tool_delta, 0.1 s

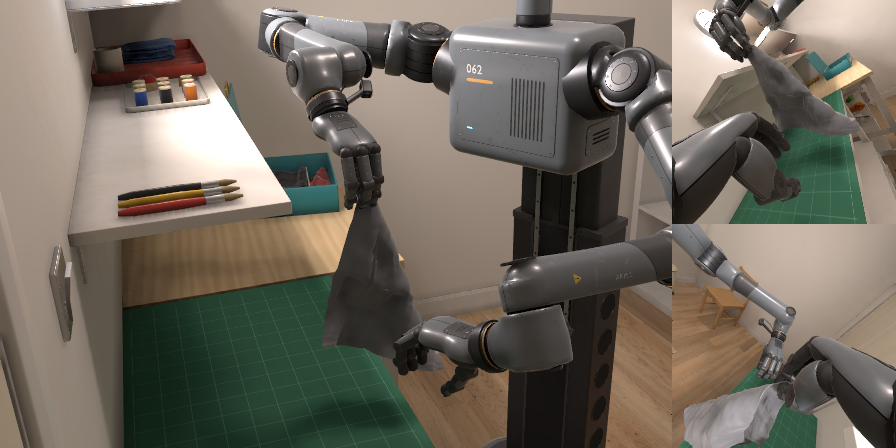R 21 400 1079, 8 99 -13, 40 -15 -90, 0, tips 15 44 121, 24 55 124, 6 55 124, -13 51 121. L 103 609 912, -28 91 31, 62 42 -66, 40, tips 17 -18 123, 26 -75 125, 6 -75 125, -15 -76 121. Base. Camera 1581, -2 38 93, 100 6 0

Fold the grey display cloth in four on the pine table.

R500500500t505517492i499487494m500495498r500500500 Lt500500500i500500500m500500500r500500500 B500500500
